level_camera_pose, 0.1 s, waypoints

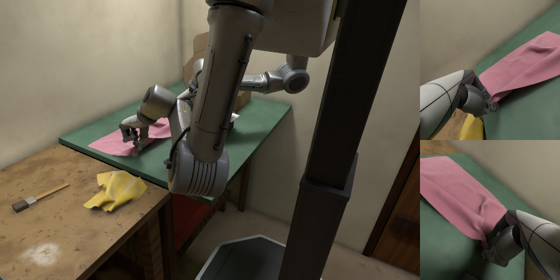R -85 524 1064, 15 99 -8, -86 17 48, 12, tips 15 31 134, 17 70 135, 7 48 80, -11 44 71. L -234 504 819, -5 100 2, 87 5 -49, 0, tips 17 -44 135, 18 -55 136, 7 -49 68, -11 -47 60. Base. Camera 1350, 1 50 87, 100 -3 0
R479631516515599492414517548012t500500500i500500500m500500500r500500500 L442626455495600502587505451000t500500500i500500500m500500500r500500500 B500500500

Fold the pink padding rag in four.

R479632516515598491414518549012r500500499 L442626454t504469486i505529486m500502501
